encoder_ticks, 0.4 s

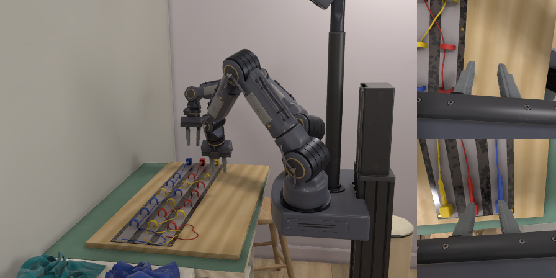R joints 39 49 34 55 -34 80 -98, 567 -425 932, 0 20 -98, 100 -3 0, 34. L joints -32 44 5 103 -2 32 -53, 389 -113 918, -1 -38 -93, -100 2 0, 34. Torso joints 509. Base. Camera 64 1595 1478, 20 -95 -25, -98 -20 -3
2486,2609,2437,2672,1660,2961,932,34,1679,2546,2100,3219,2021,2417,1440,34,509,0,0,2048

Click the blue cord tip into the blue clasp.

done
